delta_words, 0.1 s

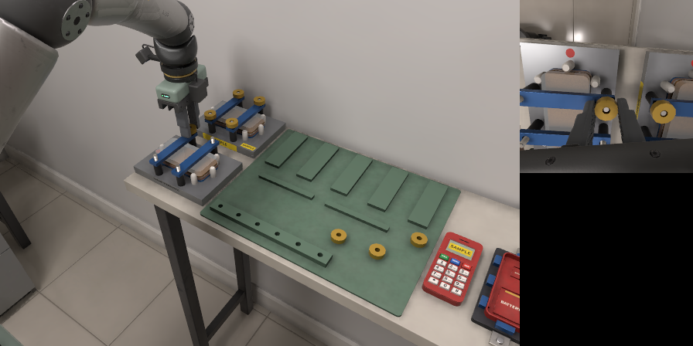R -165 519 744, 0 100 0, 43 0 91, 25. Base. Camera 1439, -2 66 75, 100 4 0

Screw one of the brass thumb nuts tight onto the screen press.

R right 0 cw 30 close 25 B500500500
